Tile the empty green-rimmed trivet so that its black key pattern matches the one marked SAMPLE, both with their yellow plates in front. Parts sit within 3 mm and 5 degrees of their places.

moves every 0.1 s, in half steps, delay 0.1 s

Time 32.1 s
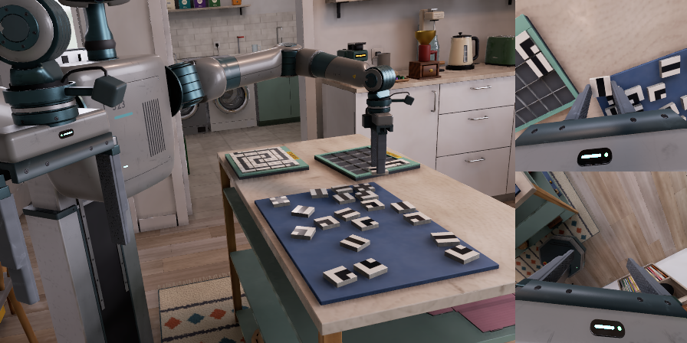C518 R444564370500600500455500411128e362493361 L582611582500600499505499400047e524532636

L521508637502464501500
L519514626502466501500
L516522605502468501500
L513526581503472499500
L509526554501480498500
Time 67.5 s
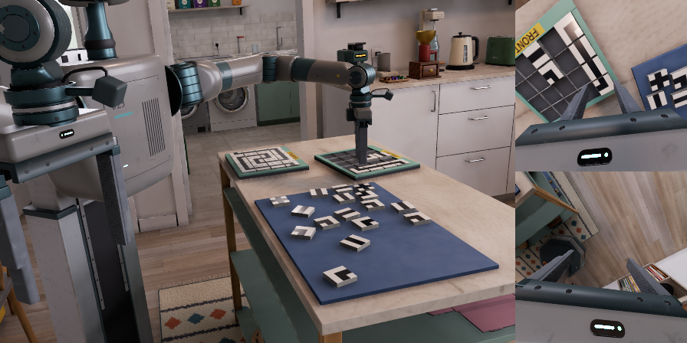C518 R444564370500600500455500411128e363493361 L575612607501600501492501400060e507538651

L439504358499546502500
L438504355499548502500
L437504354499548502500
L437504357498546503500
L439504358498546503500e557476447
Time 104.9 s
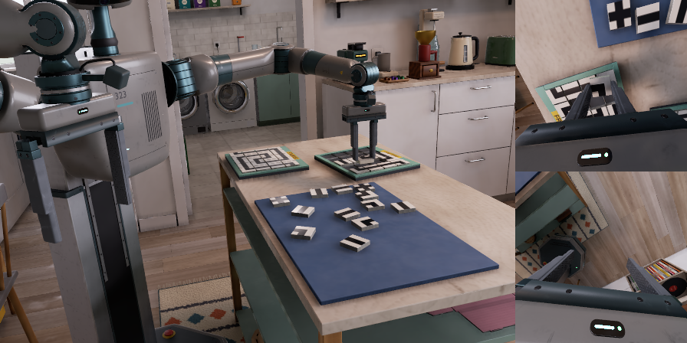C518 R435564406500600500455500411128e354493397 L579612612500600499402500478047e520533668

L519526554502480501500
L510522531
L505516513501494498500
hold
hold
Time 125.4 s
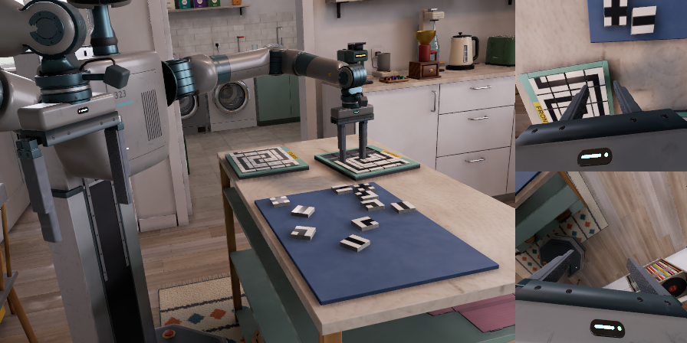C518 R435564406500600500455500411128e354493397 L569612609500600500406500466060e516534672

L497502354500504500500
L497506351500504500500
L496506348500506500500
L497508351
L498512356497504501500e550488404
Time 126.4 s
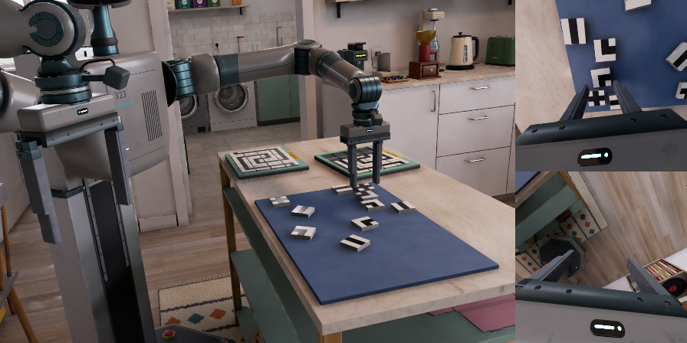C518 R435564406500600500455500411128e354493397 L568615558500600501404500471060e539532634

L503516485
hold
hold
hold
hold
L504516498
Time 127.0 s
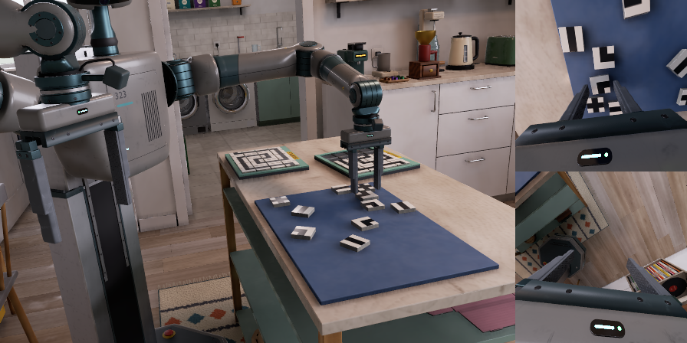C518 R435564406500600500455500411128e354493397 L568617555500600500404500472060e541533631

L506526499
L506530499
L506526499
hold
hold
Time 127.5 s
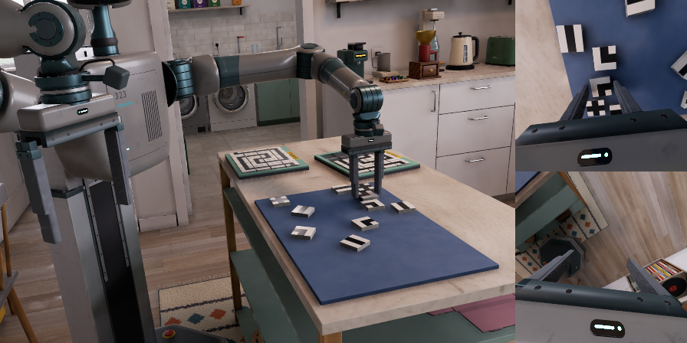C518 R435564406500600500455500411128e354493397 L568621555500600500404500472060e541534630

hold
L503504499502500501460
L503504499502500501460
L503504499502500501460
L503504499499500502490
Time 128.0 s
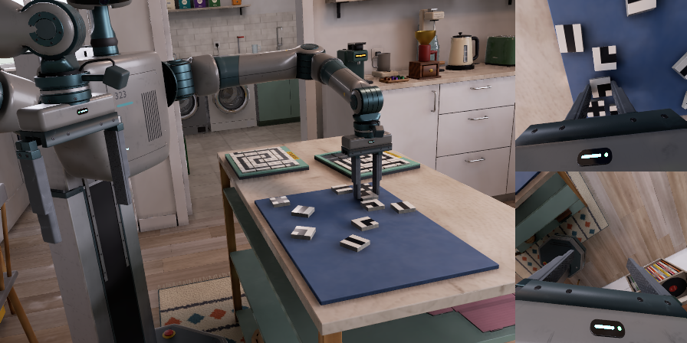C518 R435564406500600500455500411128e354493397 L568621555500600501404500472047e541535630

L503502499499500502490
L503488499499500502490
L503472502500498500500
L508462517500488500500
L510460536500478500500
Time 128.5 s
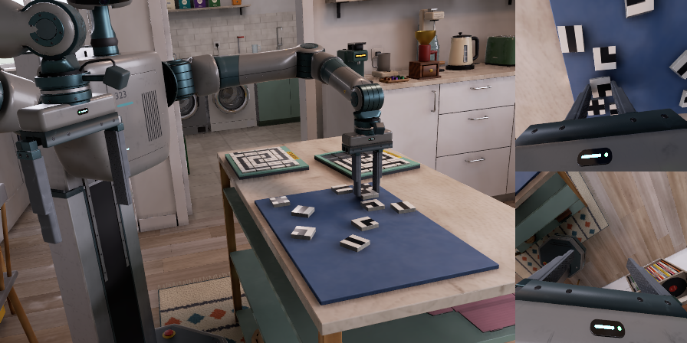C518 R435564406500600500455500411128e354493397 L568619555500600500404500471047e541534630

L516468566500464500500
L522474592500456500500
L527486614500450500500e455486600
L529494628502448501500e447492607
L531498637502448501500e442496608
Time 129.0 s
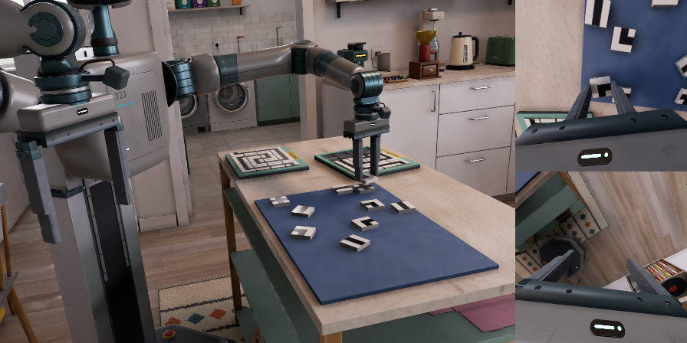C518 R435564406500600500455500411128e354493397 L571613570500600500415500448047e537532641

L532500639502448501500e441500602
L532502639500448500500e439504599
L532502639500448500500e438506593
L532502639500448500500e436506587
L532500639502448501500e435506582
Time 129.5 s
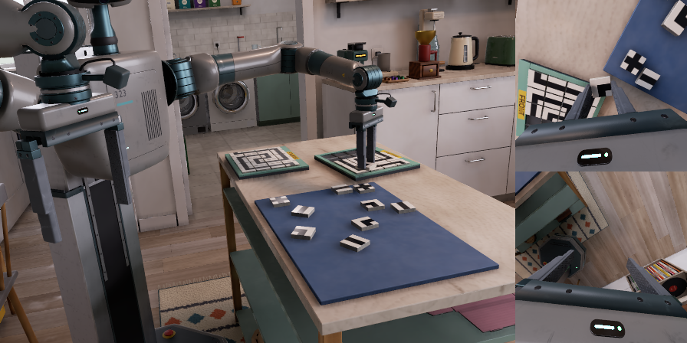C518 R435564406500600500455500411128e354493397 L577612597500600500438499421047e527532658

L532500639502448501500e438506574
L532500639502448501500e440504568
L532500639501448498500
L532502639501448498500
L532500639501448498500
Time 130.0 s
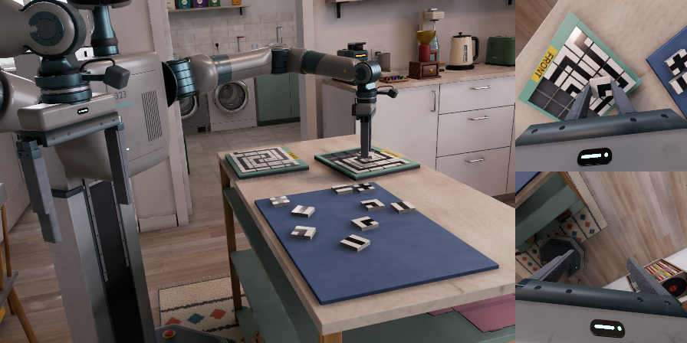C518 R435564406500600500455500411128e354493397 L583612625499600499469499405047e518533670

L532500639502448501500
L532500639502448501500
L530502638502448501500
L530506631503448499500
L528512620503448499500
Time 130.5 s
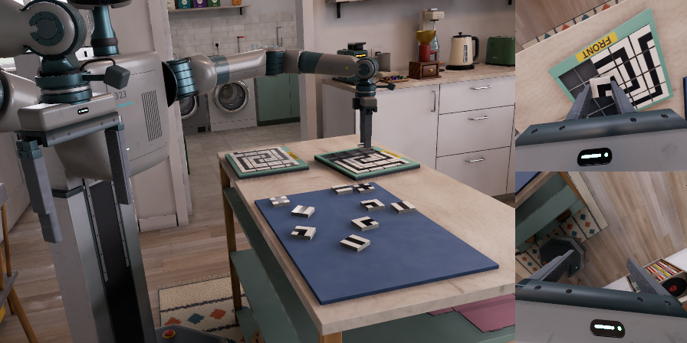C518 R435564406500600500455500411128e354493397 L588611652499600499504499400047e512535676

L522520599503452499500
L518526577503458499500
L513526549501470498500
L510522528501482498500
hold
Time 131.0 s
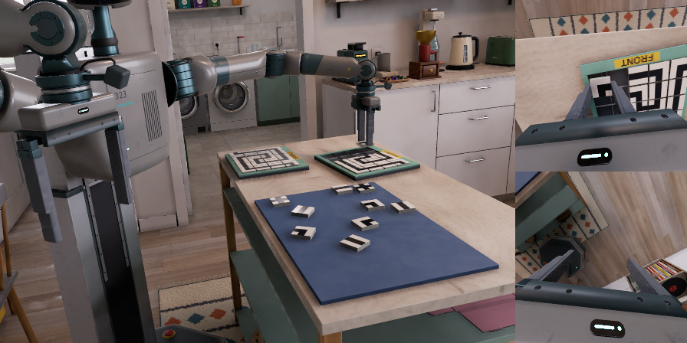C518 R435564406500600500455500411128e354493397 L592615669499600499533499405047e512537676

L504508505
hold
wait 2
L503510499502498501500
L504518498
L504522498
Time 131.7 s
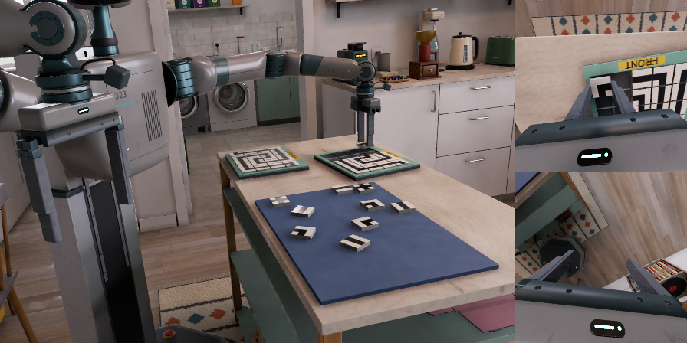C518 R435564406500600500455500411128e354493397 L592616670500600500535500406047e512537676

L504522498
L504520501
L504516501500500500513
hold
hold
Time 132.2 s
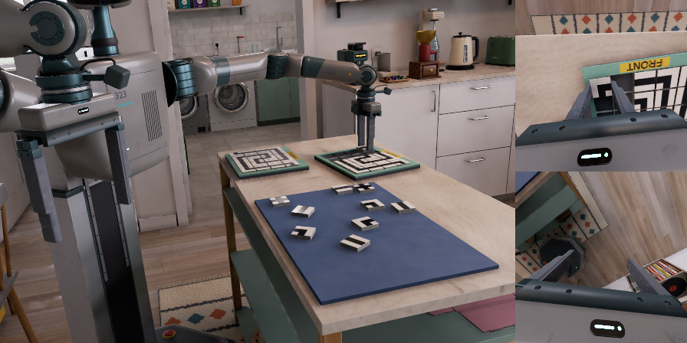C518 R435564406500600500455500411128e354493397 L592620670500600500536500407052e513538675

hold
L501500498
L501488498
L501474496500502500500
Re480514501 L502464479500512500500e479482520
L501464460500522500500
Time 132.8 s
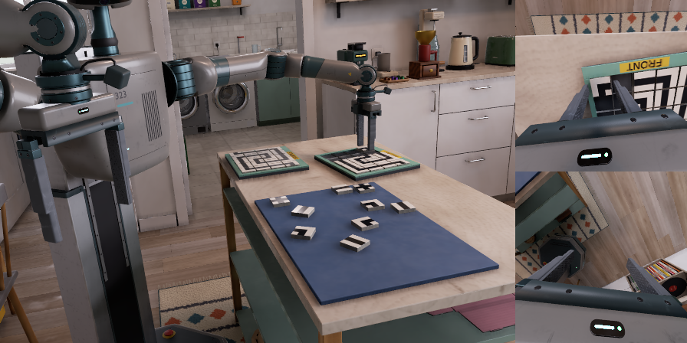C518 R435564406500600500455500411128e354493397 L592619670499600500536500407060e512538675

L499470427500534500500
L497476397502544501500
L497486372500548500500
L495492357500550500500
L495498350500552500500
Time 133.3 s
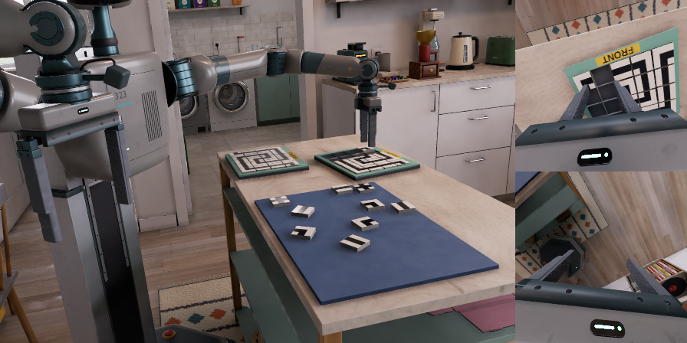C518 R435564406500600500455500411128e354493397 L592613656500600500514500401060e513535674

L493502346500552500500e524490475
L494502344499552502500e528488468
L494504344499550502500e534484460
L494502344499550502500
L494504344499550502500
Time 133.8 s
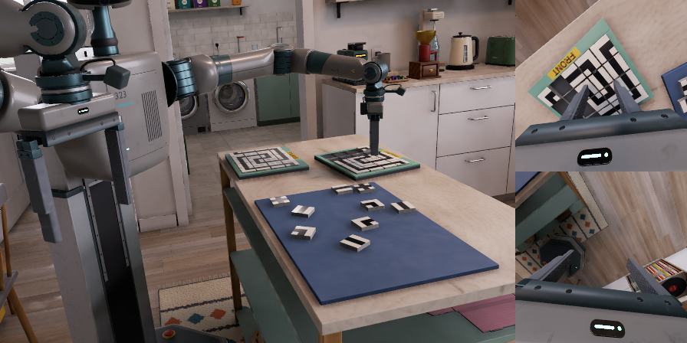C518 R435564406500600500455500411128e354493397 L591612627500600501479501402060e521534666

L493502346499552502500
L494504344500552500500
L494504344500552500500
L494504344500552500500e541484424
L494504344499550502500
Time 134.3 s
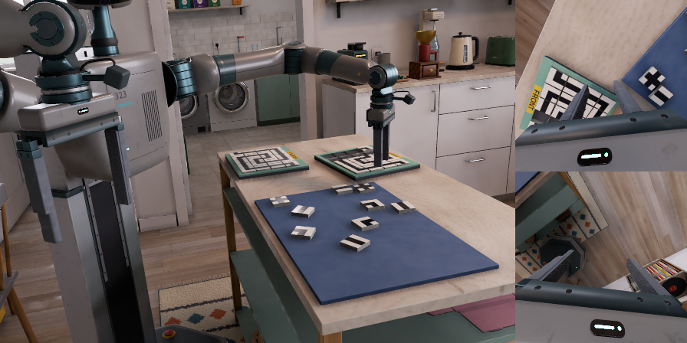C518 R435564406500600500455500411128e354493397 L589612596500600501447501415060e531533652

L494502344497550501500
L496502345497550501500
L494504347498552499500
L496504345500552500500
L494504347500552500500
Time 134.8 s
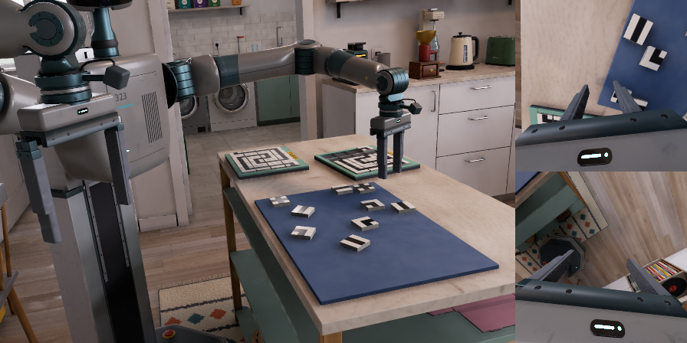C518 R435564406500600500455500411128e354494397 L588612566500600500421500438060e540532631

L496508352500550500500
L495516367500550500500e516496405
L497524390498546499500
L498528414498540499500
L499528444498530499500
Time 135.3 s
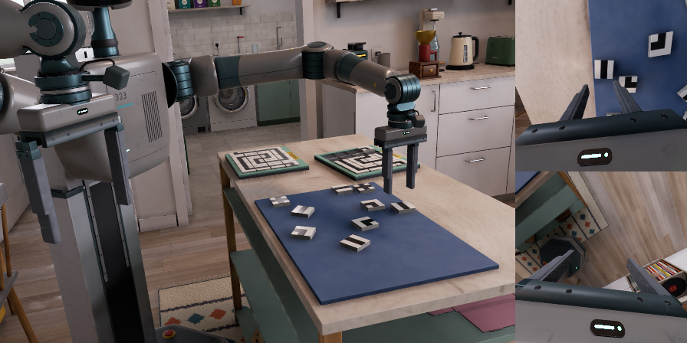C518 R435564406500600500455500411128e354493397 L587614539500600501405500468060e546533608

L501524467500518500500
L504516483
hold
hold
hold
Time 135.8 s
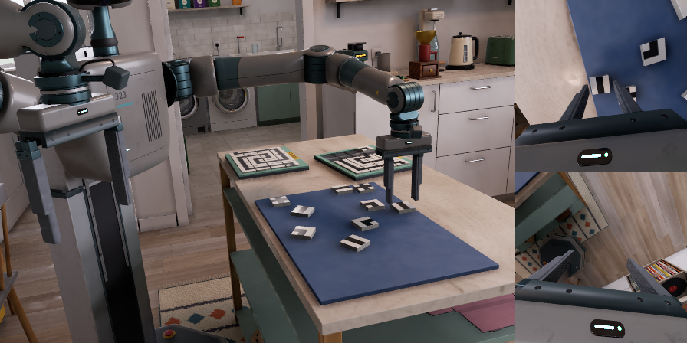C518 R435564406500600500455500411128e353493397 L586617531500600501402501481060e546535601

hold
hold
hold
L503506502
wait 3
L504504501
hold
hold
L507514500499502502500
L509524501
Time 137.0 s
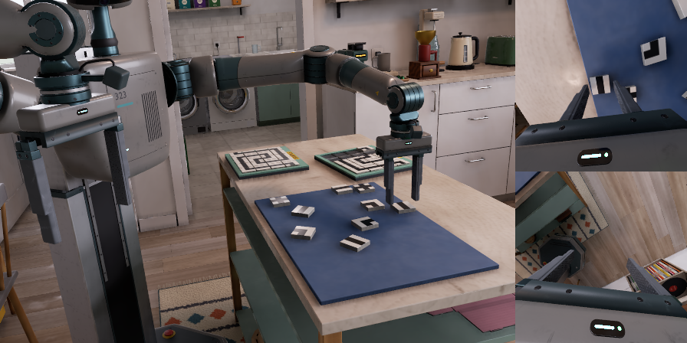C518 R435564406500600500455500411128e353493397 L586617531500600501402501481060e546535601

L507528500
L506526499
hold
L504510501
hold
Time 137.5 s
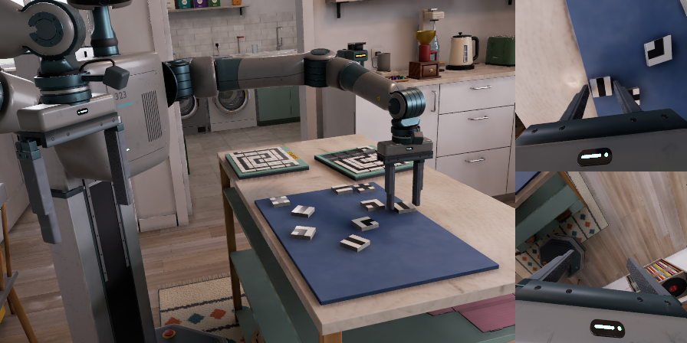C518 R435564406500600500455500411128e353493397 L587621531500600500402500482060e546537601

L504504501500500500460
L504504501500500500460
L503504499500500500460
L503504499500500500490
L503502499500500500490
L504488501499500502490
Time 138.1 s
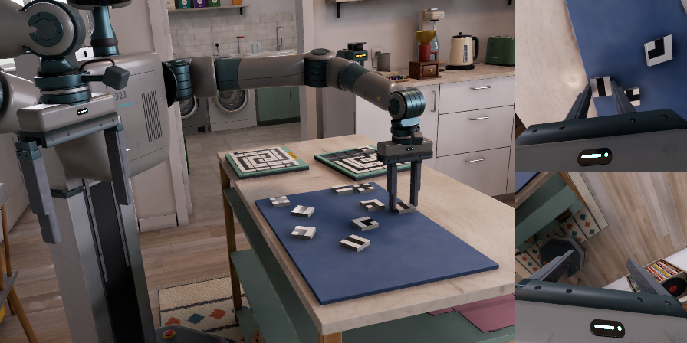C518 R435564406500600500455500411128e353493397 L587621532500600500402500482047e546538601

L505474503499498502500
L502462518500490500500
L500462539500478500500
L501468570500466500500
L499476598499456502500
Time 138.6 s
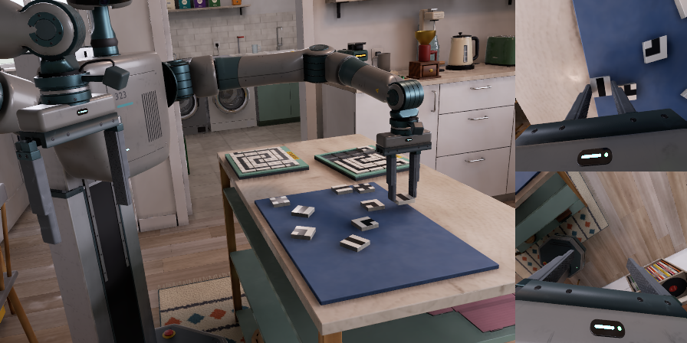C518 R435564406500600500455500411128e353493397 L587615535500600500403500476047e546535604

L500486623499452502500
L497496638499450502500
L497500645502450501500
L494500648502448501500e456482637
L494500648502448501500
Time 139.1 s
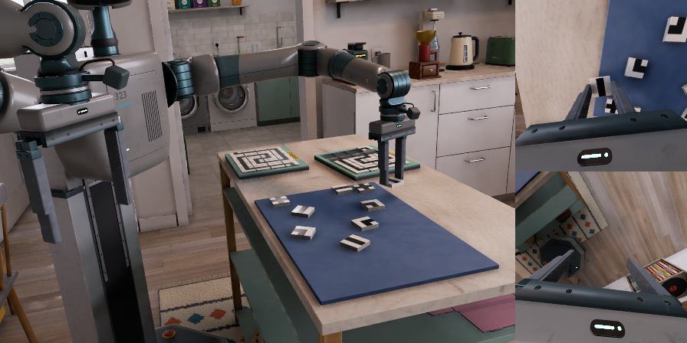C518 R435564406500600500455500411128e353494397 L586612559500600499416500446047e542532625

L494502648501448503500
L496502649499450502500
L496502649499450502500
L496502649500450500500
L496502649502448501500
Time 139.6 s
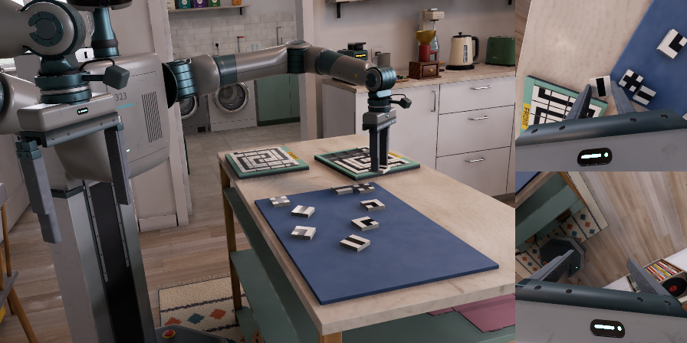C518 R435564406500600500455500411128e353494397 L584612589500600499439499420047e533532648

L497500648502448501500e424498606
L496500646502448501500
L494500648502448501500
L494502648502450501500
L494502648502450501500
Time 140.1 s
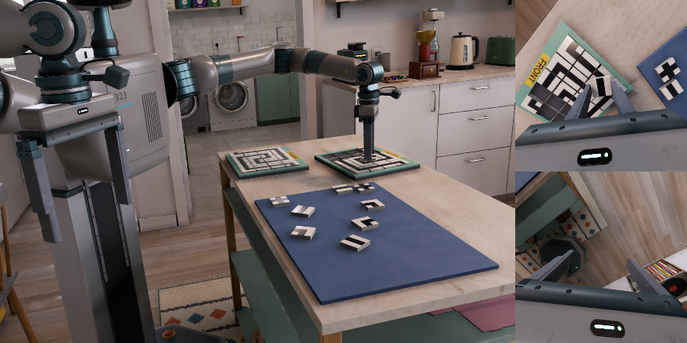C518 R435564406500600500455500411128e354494397 L583611618500600499471499404047e521533666

L496502649500450500500
L496502649500448500500
L494502648502448501500
L496508639502448501500
L496514628503450499500
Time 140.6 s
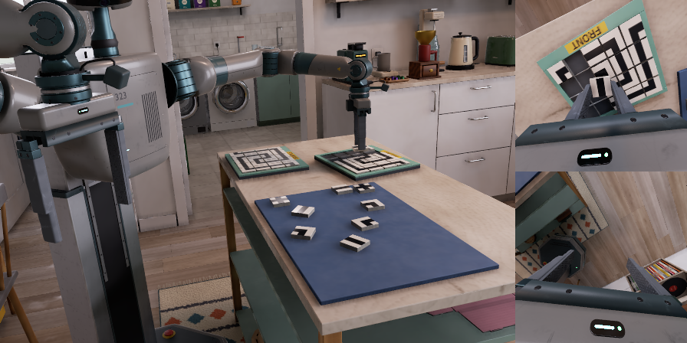C518 R435564406500600500455500411128e354494397 L582611647500600499505499400047e508536679

L497520604503454499500
L499524581503460499500
L500524553500470500500
L500522532500482500500
hold
